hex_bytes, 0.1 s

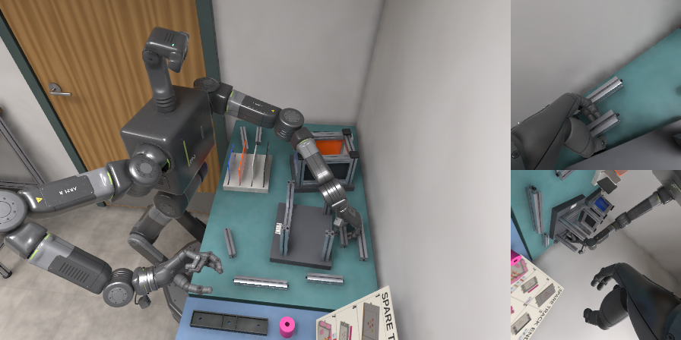R -129 774 398, 93 0 -36, 36 1 93, 43, tips 15 17 124, 24 75 125, 6 76 125, -10 40 66, -22 39 59. L 291 1032 697, -19 98 1, -98 -19 8, 33, tips 15 -23 124, 24 -71 125, 6 -71 125, -10 -40 66, -22 -39 59. Base. Camera 1904, -2 70 71, 100 3 0

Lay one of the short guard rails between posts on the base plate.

8008008008008008008C1800800800800800800800800800800800800800800800800800800800800800B868007BD7F88008428008008467F9800800800800800800800800800
